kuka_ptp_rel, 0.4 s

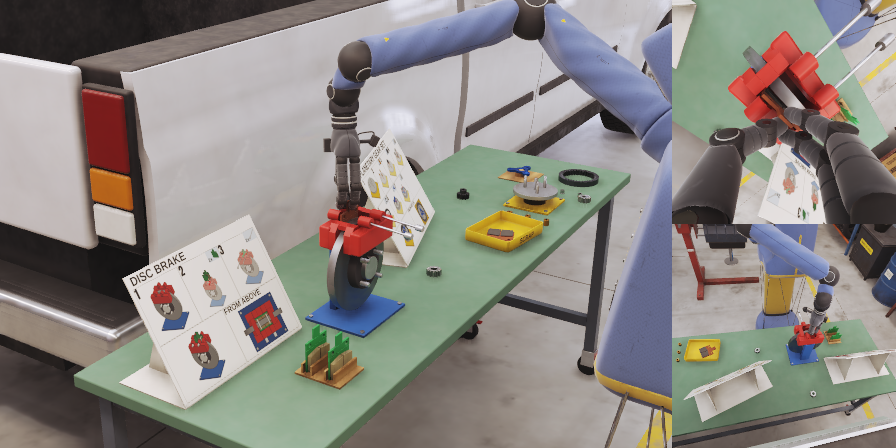R joints 122 14 -122 80 -68 42 19, 860 -19 295, -10 10 -99, -72 68 14, 0, tips 0 -6 174, 15 9 177, -15 3 175. Torso joints 645. Base. Camera -343 1772 1125, 52 -76 -38, -82 -57 0

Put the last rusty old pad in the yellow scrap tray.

PTP_REL {A1 1.03, A2 -0.34, A3 0.14, A4 -0.60, A5 -0.96, A6 1.16, A7 -0.61}
SET_index({index_x 0.0, index_y -1.4, index_z -0.5})
